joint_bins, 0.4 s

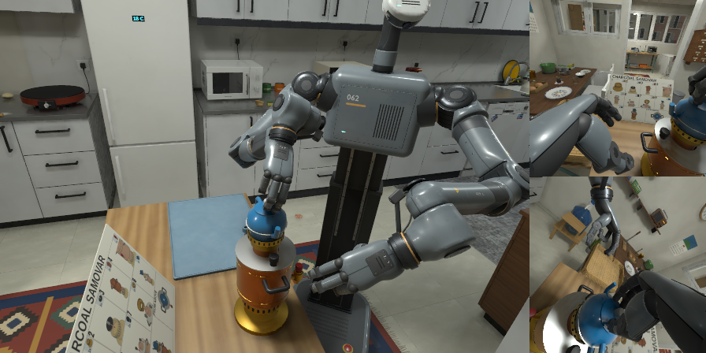R joints 26 37 -20 132 25 -103 22, 541 -170 379, 8 -24 -97, 95 32 -1, 29, tips 15 28 124, 26 75 124, 6 71 125, -13 41 60. L joints 57 35 -44 80 90 -57 18, 663 -7 324, -36 -53 -77, -83 56 0, 60, tips 16 -9 124, 27 -85 125, 6 -86 124, -13 -41 66. Torso joints 816. Base. Camera 1160 7 781, -84 -27 -47, -33 94 5

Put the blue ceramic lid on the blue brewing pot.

128 128 128 128 128 128 128 80 128 128 128 128 124 129 128 127 128 128 127 130 128 128 128 128 128 128 128 161 128 128 128 128 128 128 128 128 128 128 128 128 128 128 128 128
